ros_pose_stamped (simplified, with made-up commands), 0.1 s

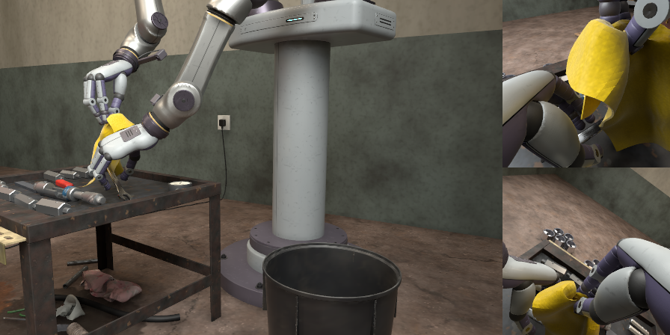R 577 -115 181, 12 13 -98, 97 21 14, 0, tips 17 44 137, 23 61 140, 5 59 140, -12 49 132. L 584 -83 48, -9 -53 -84, -99 16 0, 30, tips 16 -28 137, 25 -75 138, 5 -75 138, -14 -75 134. Camera 1004 777 211, -70 -70 -15, -70 71 0
right_pose: {position: {x: 0.5769, y: -0.1147, z: 0.1814}, orientation: {x: 0.624, y: 0.777, z: 0.087, w: 0.007}}
right_gripper: {position: 0.0000}
right_thumb: {thumb_x: 0.0168, thumb_y: 0.0442, thumb_z: 0.1373}
right_index: {index_x: 0.0232, index_y: 0.0608, index_z: 0.1397}
right_middle: {middle_x: 0.0055, middle_y: 0.0592, middle_z: 0.1399}
right_ring: {ring_x: -0.0116, ring_y: 0.0488, ring_z: 0.1321}
left_pose: {position: {x: 0.5842, y: -0.0830, z: 0.0484}, orientation: {x: 0.621, y: -0.732, z: 0.180, w: 0.214}}
left_gripper: {position: 0.0301}
left_thumb: {thumb_x: 0.0164, thumb_y: -0.0281, thumb_z: 0.1371}
left_index: {index_x: 0.0246, index_y: -0.0749, index_z: 0.1382}
left_middle: {middle_x: 0.0055, middle_y: -0.0746, middle_z: 0.1382}
left_ring: {ring_x: -0.0139, ring_y: -0.0752, ring_z: 0.1339}

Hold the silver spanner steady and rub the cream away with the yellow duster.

right_pose: {position: {x: 0.5769, y: -0.1147, z: 0.1816}, orientation: {x: 0.624, y: 0.777, z: 0.087, w: 0.007}}
right_gripper: {position: 0.0006}
right_thumb: {thumb_x: 0.0218, thumb_y: 0.0819, thumb_z: 0.1183}
right_index: {index_x: 0.0212, index_y: 0.0338, index_z: 0.1276}
right_middle: {middle_x: 0.0055, middle_y: 0.0442, middle_z: 0.1319}
right_ring: {ring_x: -0.0117, ring_y: 0.0481, ring_z: 0.1318}
left_pose: {position: {x: 0.5844, y: -0.0828, z: 0.0484}, orientation: {x: 0.621, y: -0.732, z: 0.181, w: 0.214}}
left_thumb: {thumb_x: 0.0163, thumb_y: -0.0275, thumb_z: 0.1370}
left_index: {index_x: 0.0244, index_y: -0.0751, index_z: 0.1380}
left_ring: {ring_x: -0.0142, ring_y: -0.0753, ring_z: 0.1339}
